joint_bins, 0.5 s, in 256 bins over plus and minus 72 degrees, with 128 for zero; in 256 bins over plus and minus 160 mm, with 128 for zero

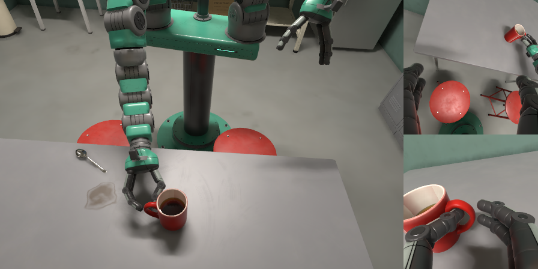R joints -37 22 24 20 -34 -13 98, 906 21 67, 89 34 -31, 32 -94 -14, 18, tips 0 -18 145, 12 17 146, -12 17 146. L joints 36 -2 12 34 9 9 62, 487 380 320, 62 -11 -78, 21 -93 29, 126, tips 0 75 145, 12 -74 147, -12 -74 147. Camera 1205 196 717, -66 -8 -75, -18 98 5

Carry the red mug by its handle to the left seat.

128 128 128 128 128 128 128 16 128 133 128 128 124 127 128 124 127 128 128 128 128 128 128 128 255 128 128 128 128 128 128 128 128 128
